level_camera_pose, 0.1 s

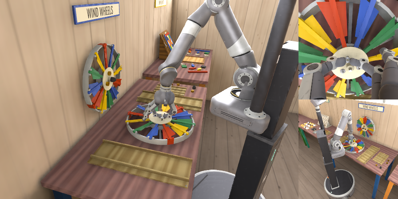R 87 640 1029, -6 100 0, -100 -6 6, 9, tips 0 -19 158, 30 100 174, 0 14 160, -30 100 174. Base. Camera 1520, 1 46 89, 100 -2 0
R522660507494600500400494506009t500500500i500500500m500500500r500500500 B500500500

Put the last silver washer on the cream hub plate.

R522661508494600500400494506000t500503499m500496499
